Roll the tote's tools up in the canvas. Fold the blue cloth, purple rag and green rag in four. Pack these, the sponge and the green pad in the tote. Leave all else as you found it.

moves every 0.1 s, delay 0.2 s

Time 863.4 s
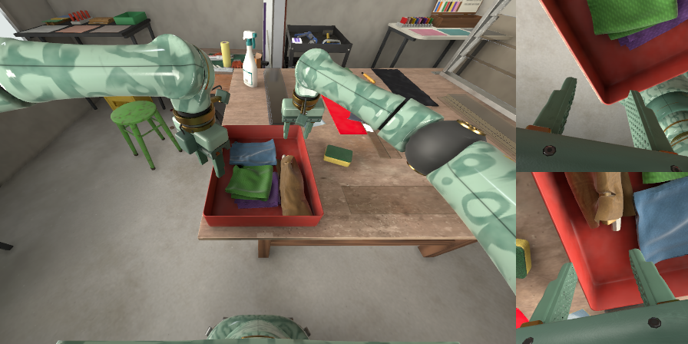C550 R538592366500599514400500500055e581548301 L477580319500600500577500436052e410520293 E500550

R500499500e504506505 Le499504502
Re504507506 Le499504502
Re505508507 Le499506503
Re506508507 Le499507503
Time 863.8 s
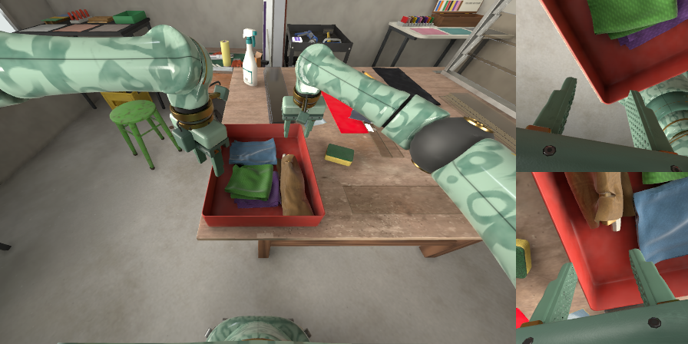C550 R537588364500599514400500500055e583546301 L477576317500600500577500436052e410517292 E500550

Re506509508 Le499507503
Re505509508 Le499508503
Re505509508 Le499508503
Re505509508 Le499507503
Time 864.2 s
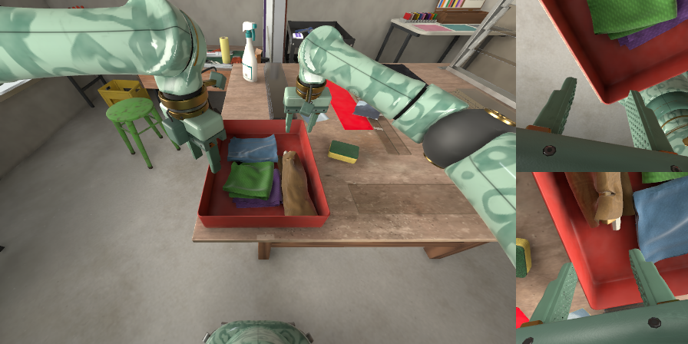C550 R537581361500599515400500500055e585542300 L477569313500600500577500436052e409513290 E500550

Re504509509 Le499508503
Re504508509 L499500500e499508503
R500500500e504508508 Le500508503
Re503507507 L500500499e500508502
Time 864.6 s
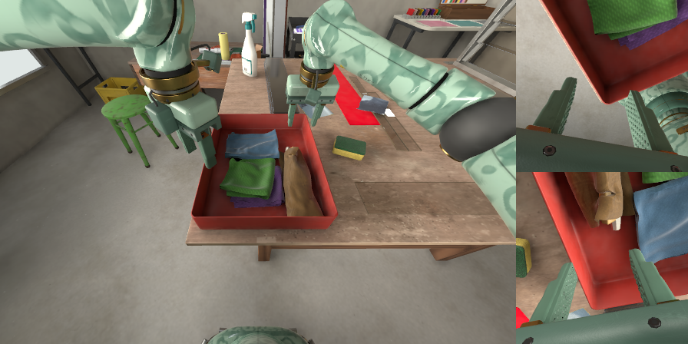C550 R537572356500599515400500500055e587536298 L477559308500600500577500436052e409507286 E500550

Re503505506 Le501506502
R500500499e502504505 L500500499e501505502
Re501504503 Le501505501
L500501500
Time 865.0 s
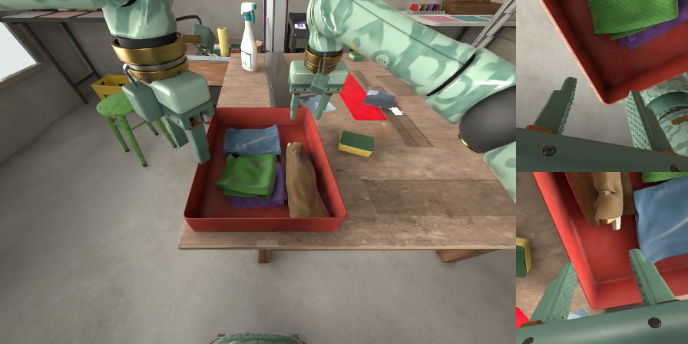C550 R537563351500599515400500500055e589531297 L477551304500600500577500436052e408501282 E500550

hold
L500500499
hold
hold
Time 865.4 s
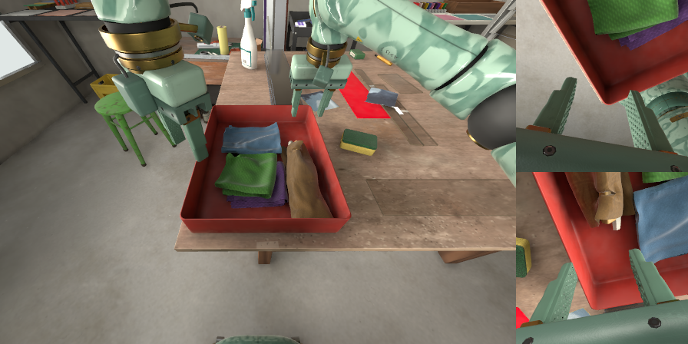C550 R537561350500599515400500500055e589529296 L477549303500600500577500436052e409500281 E500550

hold
R499503502499500500494
R497506504498500500481
R495509507497500500500 L500500500
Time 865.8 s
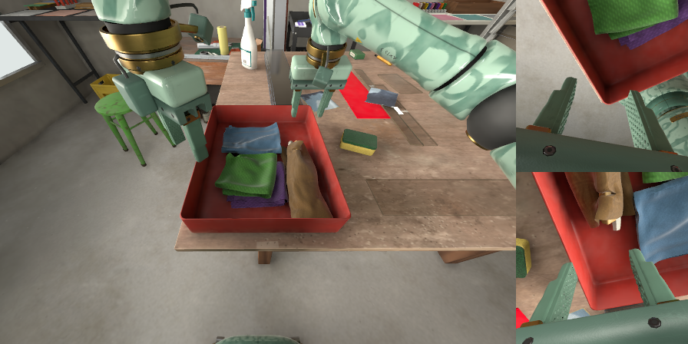C550 R537561350500599514400500500054e589529296 L477549302500600500577500436052e409500281 E500550

R494511510496500500487
R494513511496500500500
R493513511496500500487
R493513510496500500500
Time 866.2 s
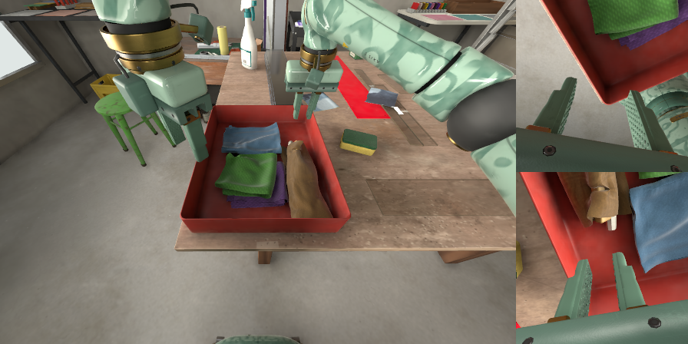C550 R535566354500600508400500500023e582532298 L477549303500600500577500436052e409500281 E500550

R493512510496500500490
R495514509496500499500
R495515507497500499500
R496517504
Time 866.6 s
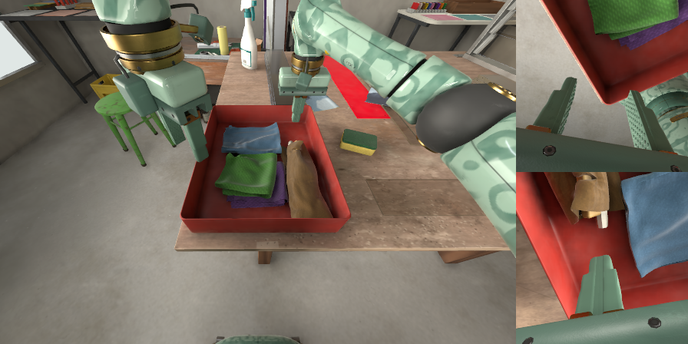C550 R533571358500600502400500500000e575533299 L477549303500600500577500436052e409500281 E500550

R498518501
R499518500
R499518499500500501500
R499518498
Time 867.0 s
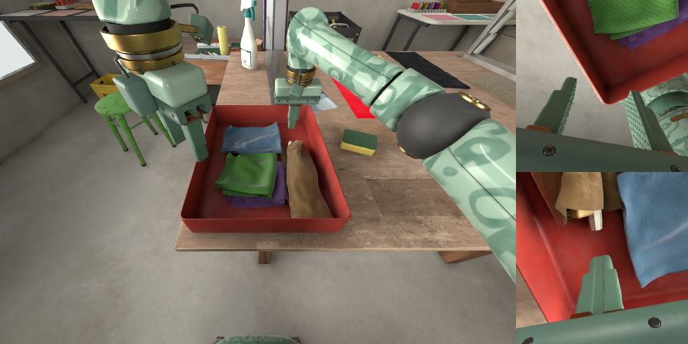C550 R531579360501600500400501500000e570536300 L477549303500600500577500436052e409500281 E500550

R500518498
R500515498
R500511498
R500505499
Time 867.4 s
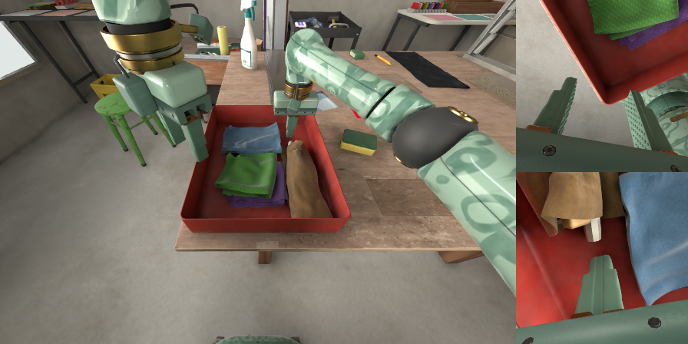C550 R531586359500600500400500500000e571541300 L477549303500600500577500436052e409500281 E500550

hold
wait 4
R499499499
hold
hold
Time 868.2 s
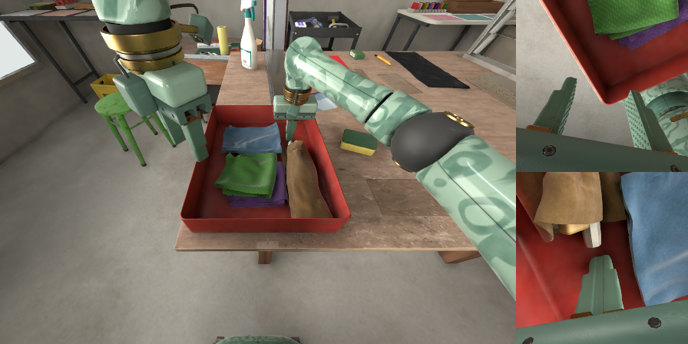C550 R531589359500600500400500500000e571543299 L477549303500600500577500436052e409500281 E500550

hold
R500499498
R500499496
R501500494
R501500493
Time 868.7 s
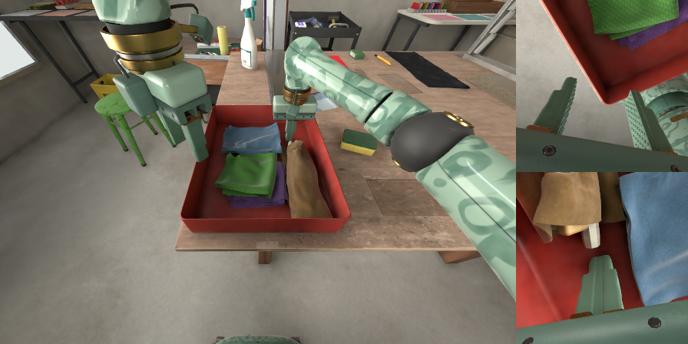C550 R531588359500600500400500500000e572543299 L477549303500600500577500436052e409500281 E500550

R500499493
R500499493
R500499493
R501499494
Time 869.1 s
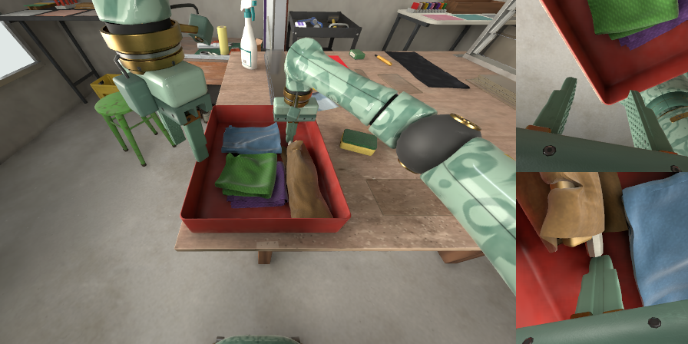C550 R531589357500600500400500500000e574544299 L477549303500600500577500436052e409500281 E500550

R500499494
R500499493
R500499493
R500499493
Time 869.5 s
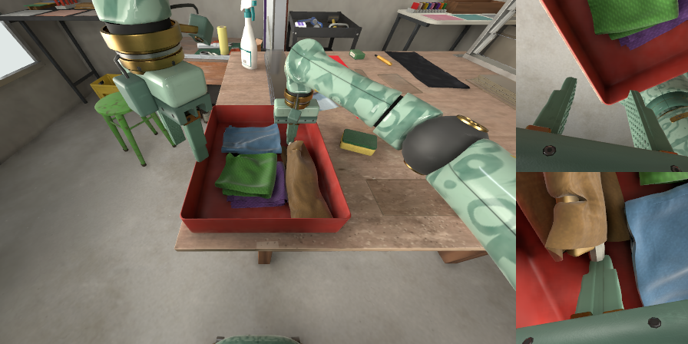C550 R531588354500600500400500500000e577544299 L477549303500600500577500436052e409500281 E500550

R500499494
R500499495500501499500
R500499496
R500499498500500500500
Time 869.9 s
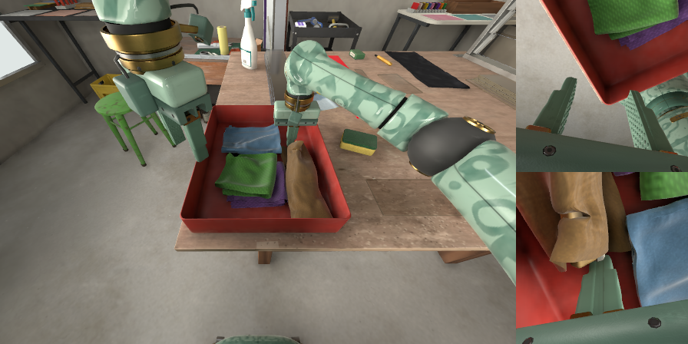C550 R531588351500600500400500500000e579545298 L477549303500600500577500436052e409500281 E500550

hold
hold
hold
hold
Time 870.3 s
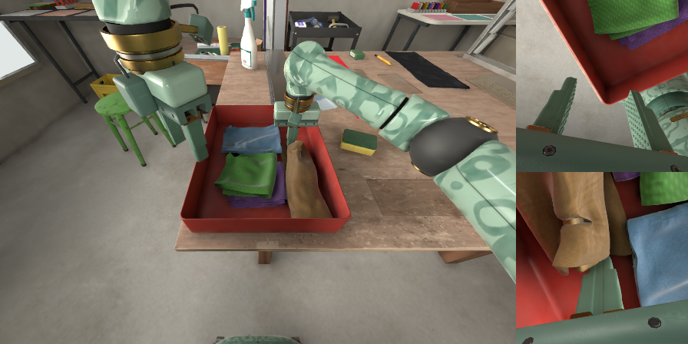C550 R531588351500600500400500501000e579545298 L477549303500600500577500436052e409500281 E500550

hold
hold
hold
hold
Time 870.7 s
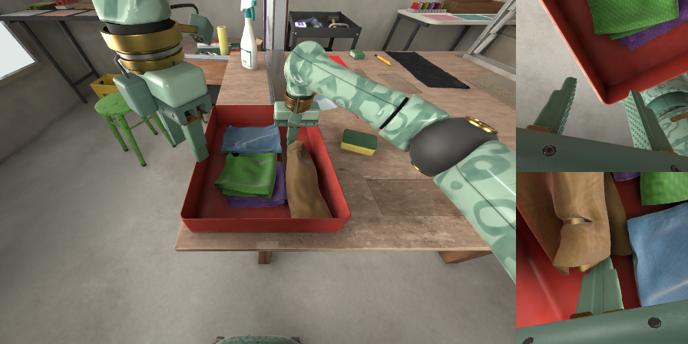C550 R531588351500600500400500501000e579545298 L477549303500600500577500436052e409500281 E500550

hold
hold
hold
hold
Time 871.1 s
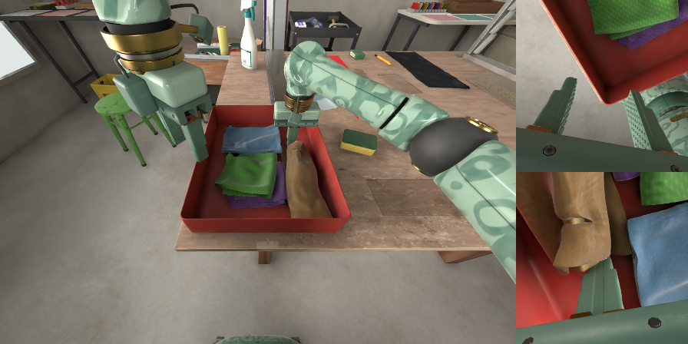C550 R531588351500600500400500501000e579545298 L477549303500600500577500436052e409500281 E500550

R500497504
R500494509500500500510
R501486510500500500509
R503480508500500500514
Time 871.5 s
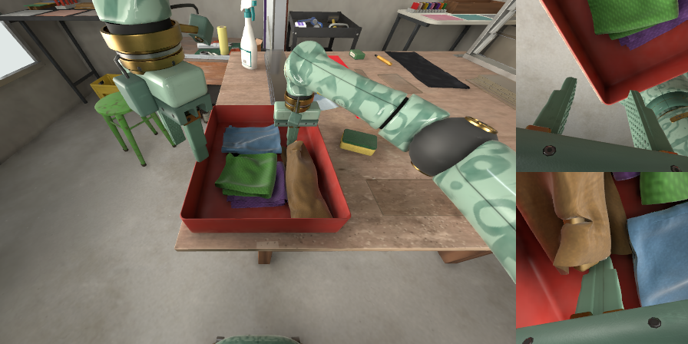C550 R531588352500600500400500501000e578544299 L477549303500600500577500436052e409500281 E500550

R504476505
R505475503500499500516
R505475502
R505474501500500500509
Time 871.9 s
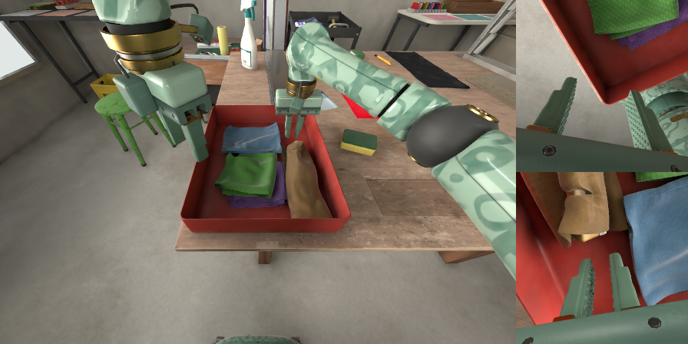C550 R532581355500600500400500501017e576540299 L477549303500600500577500436052e409500281 E500550

R504474501
R504475501501500500505
R503480501
R503485501500500500500
